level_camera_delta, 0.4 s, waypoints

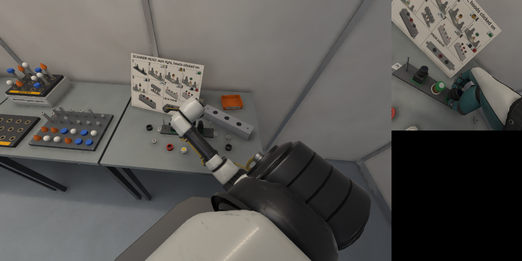R -15 605 511, 0 100 0, 10 0 99, 26, tips 16 22 124, 24 64 125, 6 63 125, -10 40 60, -21 40 54. Base. Head -41 53. Camera 1539, 0 80 60, 100 0 0

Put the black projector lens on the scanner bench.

R580513440500500500485t501518496i499492498m500491497r500501498l500501497 B500500500
